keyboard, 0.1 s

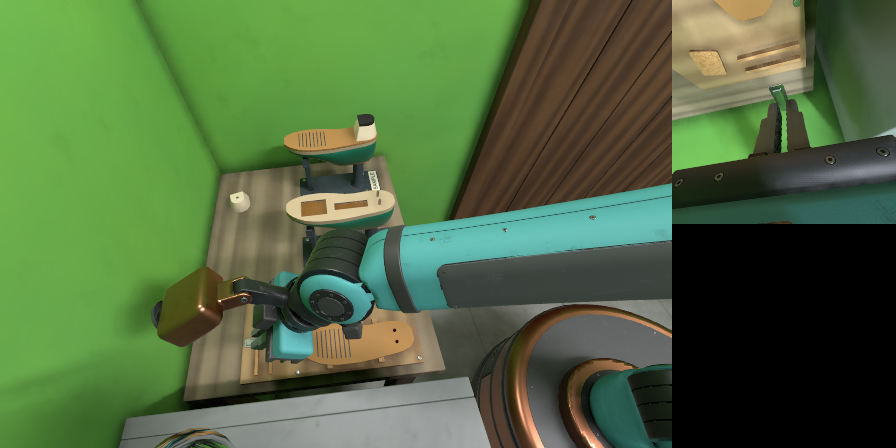R -149 495 150, -61 79 -6, 10 0 -99, 8. Camera 593, -5 80 59, 100 6 0

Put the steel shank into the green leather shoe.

> d10 r11 w17 x3
